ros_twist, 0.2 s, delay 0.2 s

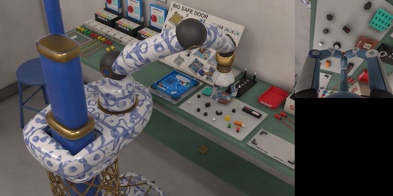R 421 -244 59, 1 -1 -100, 99 -14 1, 9, tips 0 -13 132, 11 6 133, -10 6 133. Base. Camera -719 -900 1061, 57 54 -61, 68 -73 -2

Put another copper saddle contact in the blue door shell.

twist: {linear: {x: -0.040, y: 0.240, z: 0.000}, angular: {x: 0.00, y: 0.00, z: 0.12}}
gripper: {position: 0.000}
thumb: {thumb_x: 0.000, thumb_y: 0.000, thumb_z: 0.000}
index: {index_x: 0.000, index_y: 0.000, index_z: 0.000}
middle: {middle_x: 0.000, middle_y: 0.000, middle_z: 0.000}
cmd_vel: {linear: {x: 0.000, y: 0.000}, angular: {z: 0.00}}
